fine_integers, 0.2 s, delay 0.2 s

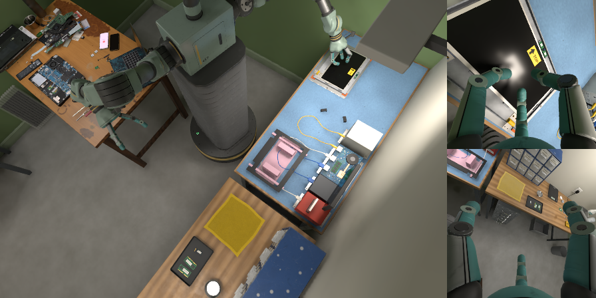R 203 -512 453, 78 4 -63, 11 -99 8, 142, tips 0 -82 147, 71 41 147, -71 41 147. L 406 653 64, 52 11 -84, 82 18 54, 39, tips 0 27 147, 24 -14 147, -24 -13 146. Base. Camera 800 -374 1379, -31 12 -94, 63 77 -11
20350,-51226,45297,28075,2135,13442,14210,0,-8185,14667,7070,4080,14674,-7069,4080,14674,40640,65317,6400,17024,21218,6134,3875,0,2733,14663,2373,-1408,14689,-2374,-1329,14643,0,0,0

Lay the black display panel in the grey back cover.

20319,-51240,45295,28079,2124,13454,14210,0,-8180,14669,7068,4079,14675,-7068,4079,14675,43394,66093,3626,16675,20909,6778,3893,0,2742,14661,2423,-1465,14645,-2390,-1325,14638,6,-21,0
